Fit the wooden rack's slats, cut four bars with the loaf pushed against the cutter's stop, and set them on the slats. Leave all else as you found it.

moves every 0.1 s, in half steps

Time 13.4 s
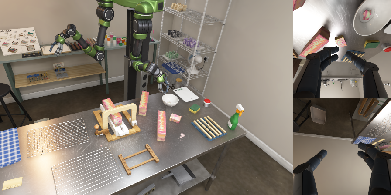C535 R323670632457577452575500434078t500452646i512548647m488548647e400694686 L556714580537589473574490567016t500517645i512484646m488484646e489692659

L546500471507504502500
L591502440513506503500
L630502415518508505500
L644502405520510505500
L648502404520510505500
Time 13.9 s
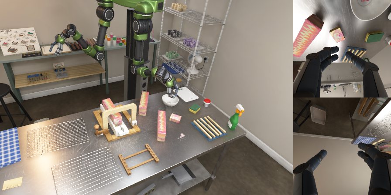C535 R323671632458577452575500434078t500452646i512548647m488548647e400694686 L576715567533592480577486562016t500517645i512484646m488484646e497697638

L647500406520510505500
L645500409520510505500
L645498409520510505500
L645500407520512505500
L644500405519512503500
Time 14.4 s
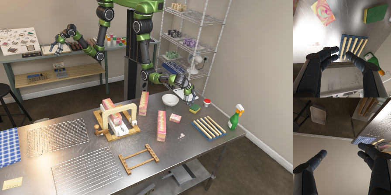C535 R323670632457577452575500434078t500452646i512548647m488548647e400694686 L606716548528596492582481553016t500517645i512484646m488484646e520692609

L642500405518512504500
L633500410518510504500
L595498437
L551498467506504500500
hold
